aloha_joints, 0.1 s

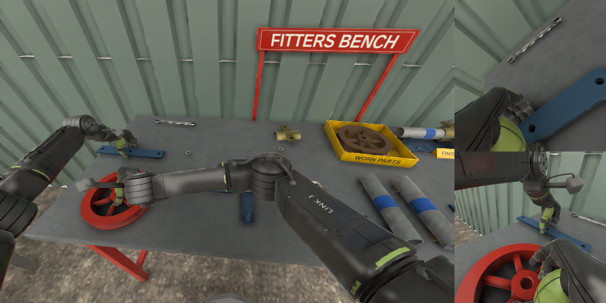R joints 76 -12 -94 78 -153 53 -73, 461 299 40, 3 56 -83, 97 19 16, 42, tips 18 8 124, 15 86 126, 6 44 74, -10 40 65, -21 39 59. L joints 72 36 -61 46 74 -56 -11, 689 341 15, 1 0 -100, -96 26 -1, 38, tips 14 -22 124, 21 -75 125, 4 -75 125, -13 -74 122, -28 -71 109. Torso joints 380. Base. Head -7 42. Camera 106 -8 495, 74 -9 -67, -12 -99 0
[1.260, 0.636, -1.070, 0.809, 1.298, -0.972, -0.199, 0.40, 0.014, -0.022, 0.124, 0.021, -0.075, 0.125, 0.004, -0.075, 0.125, -0.013, -0.074, 0.122, -0.028, -0.071, 0.109, 1.321, -0.202, -1.634, 1.357, -2.669, 0.931, -1.280, 0.44, 0.018, 0.008, 0.124, 0.015, 0.086, 0.126, 0.006, 0.044, 0.074, -0.010, 0.040, 0.065, -0.021, 0.039, 0.059, 0.380, 0.000, 0.000, 0.000, -0.123, 0.730]

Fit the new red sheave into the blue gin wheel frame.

[1.260, 0.635, -1.067, 0.804, 1.303, -0.969, -0.206, 0.24, 0.015, -0.055, 0.113, 0.021, -0.058, 0.122, 0.004, -0.062, 0.123, -0.012, -0.068, 0.120, -0.028, -0.071, 0.109, 1.298, -0.209, -1.653, 1.334, -2.693, 0.917, -1.271, 0.46, 0.015, 0.006, 0.125, 0.015, 0.087, 0.126, 0.006, 0.044, 0.074, -0.010, 0.040, 0.066, -0.021, 0.039, 0.059, 0.379, 0.000, 0.000, 0.000, -0.122, 0.731]
